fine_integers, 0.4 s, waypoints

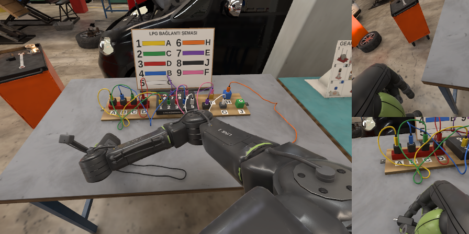R 533 12 858, 51 36 -78, 58 -81 0, 1, tips 16 34 124, 17 57 125, 6 44 65, -10 41 57, -21 40 52. L 402 364 1036, 3 -16 -99, -98 -18 0, 11, tips 15 -28 124, 15 -66 125, 6 -43 75, -10 -40 66, -22 -39 59. Base. Head -33 45. Camera 91 -41 1376, 59 -38 -71, -54 -84 0
53266,1180,85778,-26569,-8539,-9260,124,1622,3416,12410,1668,5667,12496,637,4412,6489,-963,4079,5733,-2146,4007,5207,40206,36390,103562,23256,-19388,1901,1133,1498,-2815,12430,1521,-6574,12536,579,-4322,7458,-1003,-4007,6598,-2171,-3940,5949,0,0,0,-5724,7901

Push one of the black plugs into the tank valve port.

51693,-4723,90810,-26229,-11100,-7162,0,1706,4921,11905,1890,4297,11996,637,4512,6289,-964,4134,5629,-2160,4145,5062,40120,36400,103594,23273,-19399,1906,1137,1488,-2825,12430,1525,-6471,12531,568,-4327,7473,-1008,-3999,6600,-2131,-3965,5874,-16,-4,14,-5709,7901
